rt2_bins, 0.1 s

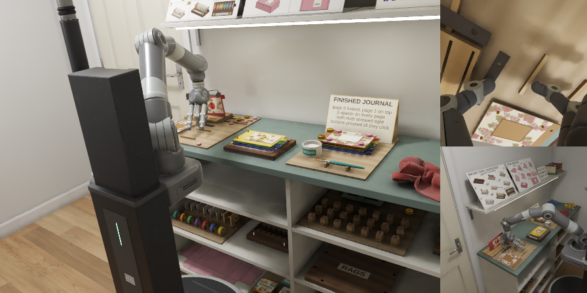R 599 293 850, -8 -4 -100, -89 -44 9, 61, tips 0 -43 167, 30 125 157, 0 41 170, -30 124 157. Base. Camera -722 -909 1435, 71 60 -37, 61 -79 -11

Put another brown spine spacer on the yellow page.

0 128 125 128 128 128 128 152 128 128 128 128 128 128 128 128 128 128 128 128 128 128 128
